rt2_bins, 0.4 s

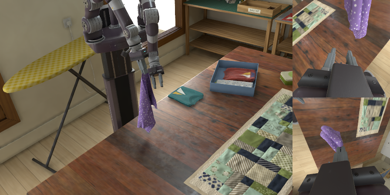R 519 -74 444, 36 9 -93, 83 43 36, 2. L 397 65 238, 71 -26 -66, -55 -78 -28, 35. Base. Camera 1781 -642 1214, -76 34 -56, 46 89 -9

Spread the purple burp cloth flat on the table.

0 130 129 128 113 104 169 255 134 132 128 133 125 129 161 128 128 128
